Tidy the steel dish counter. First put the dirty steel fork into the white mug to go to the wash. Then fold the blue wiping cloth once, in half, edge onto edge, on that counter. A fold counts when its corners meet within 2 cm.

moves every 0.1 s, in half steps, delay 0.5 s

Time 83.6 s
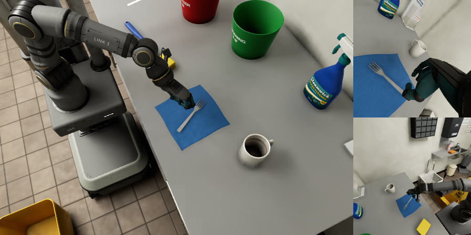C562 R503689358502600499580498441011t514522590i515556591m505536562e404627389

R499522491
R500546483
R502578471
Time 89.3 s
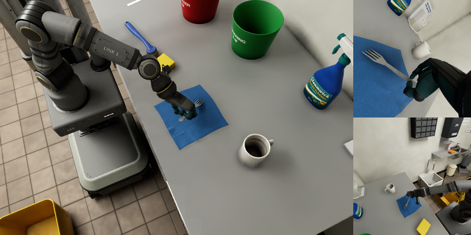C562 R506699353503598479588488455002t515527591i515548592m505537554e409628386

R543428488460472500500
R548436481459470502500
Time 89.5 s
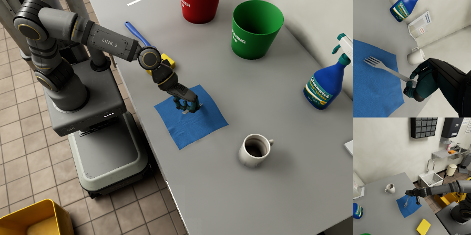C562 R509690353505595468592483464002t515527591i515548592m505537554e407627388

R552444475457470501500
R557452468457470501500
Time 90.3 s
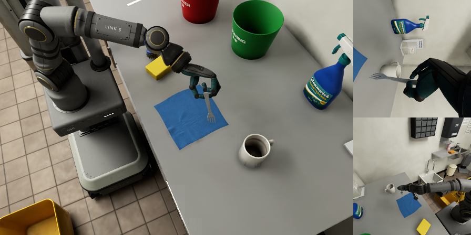C562 R523666349520571432597478505002t515527591i515548592m505537554e410628387

R574480445458472499500
R573480446458470499500
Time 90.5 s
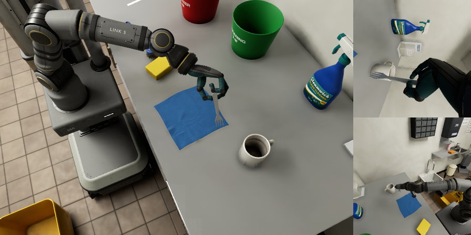C562 R529664345525563427597479515002t515527591i515548592m505537554e413630385

R575480447459470502500
R568482449461472500500
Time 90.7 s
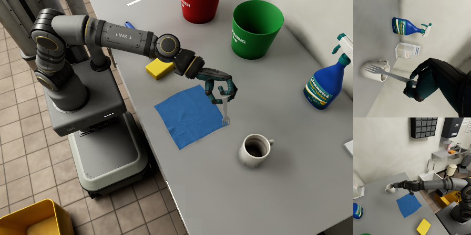C562 R535661341531555422595482525002t515527591i515548592m505537554e418632383

R556484453468478501500
R537486463475484497500
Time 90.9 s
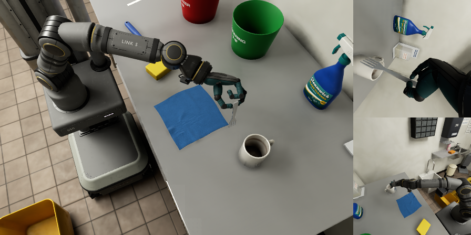C562 R541660336537546419593486535002t515527591i515548592m505537554e422634380

R520490475
hold
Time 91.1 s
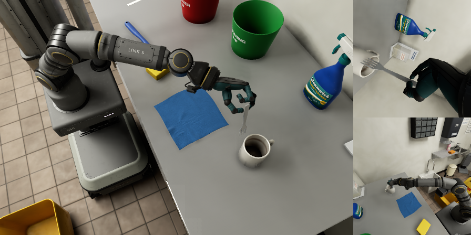C562 R548658333544536418590491543002t515527591i515548592m505537554e426638376

hold
hold
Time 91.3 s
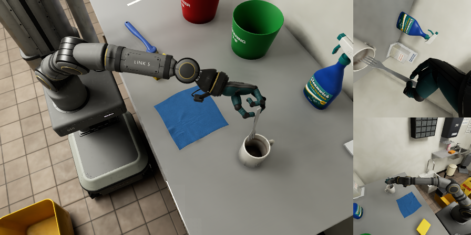C562 R554656329550528418586496551002t515527591i515548592m505537554e431644371

R498498499
R498502499
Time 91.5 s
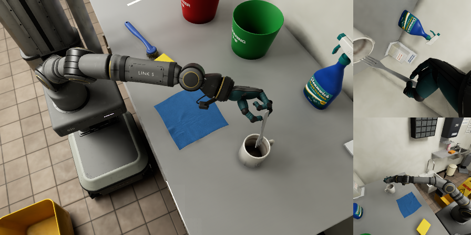C562 R557655326554523419584499555002t515527591i515548592m505537554e434649367

R499518502
R502536505
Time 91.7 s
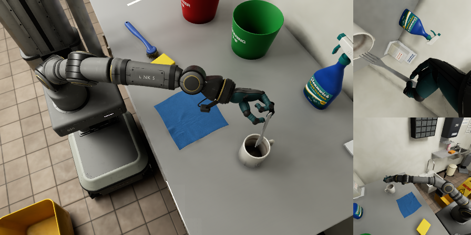C562 R558655325554521419583500556002t515527591i515548592m505537554e435651365

R502548505
R500552504
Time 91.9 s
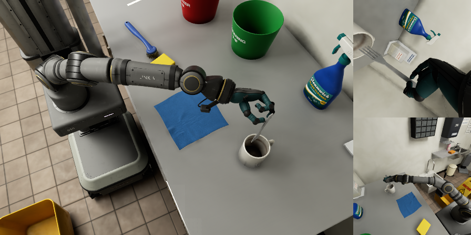C562 R558655325555521419583500556002t515527591i515548592m505537554e435651365

R500556506501500503500
R497556507e522490568
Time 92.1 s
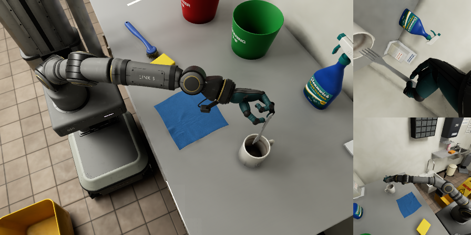C562 R558655325555521419583500556002t515527591i515548592m505537554e435651365

R490556509e525492586
R479552509
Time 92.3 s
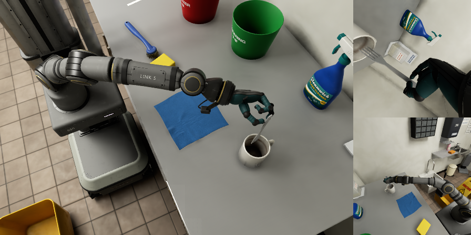C562 R559658325555520419583500556002t515527591i515548592m505537554e435651366

R469546508499502497500
R466544506
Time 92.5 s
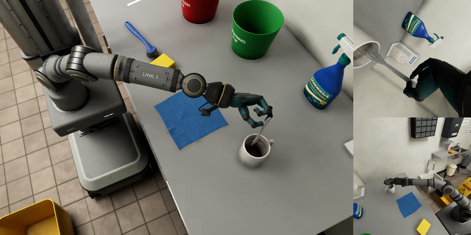C562 R559663326555520419583500556002t515527591i515548592m505537554e436650369

R472538507
R478530507
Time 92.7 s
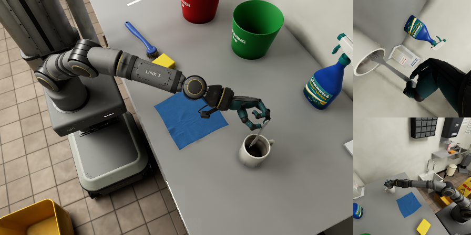C562 R559669327555522419583501556002t515527591i515548592m505537554e437649373

R487522506
hold
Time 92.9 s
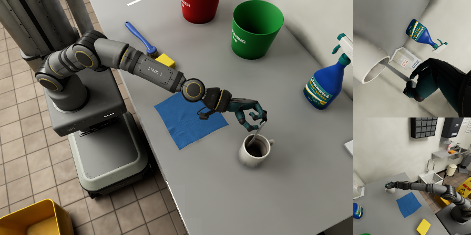C562 R558673329555522420582501557002t515527591i515548592m505537554e440648381

hold
hold
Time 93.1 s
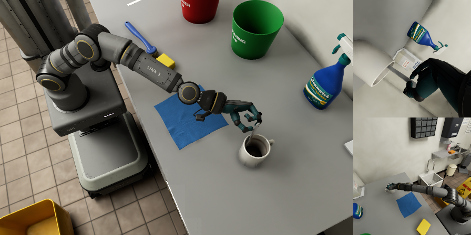C562 R555677329555521419583500556002t515527591i515548592m505537554e440648387

hold
Rt500505498m500501500
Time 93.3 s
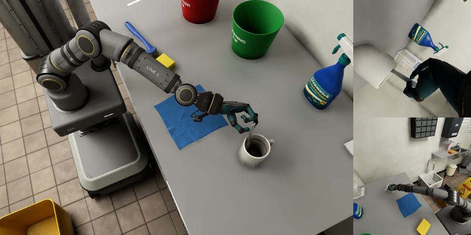C562 R554679330555521419583500556002t515527591i515548592m505537554e440647390

Rt500502502i499500503
Rt500492510i497514512m500500502
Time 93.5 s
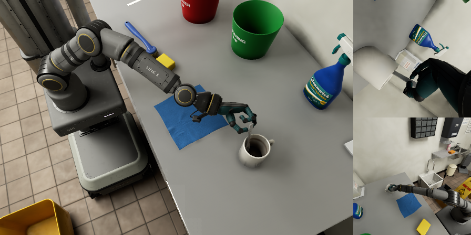C562 R553680330555521419583500556002t515527591i515548592m505537554e441647391

Rt499476514i496531513m500500505
Rt500465510i499535507m500500505
Rt499471503i501527499m500500505
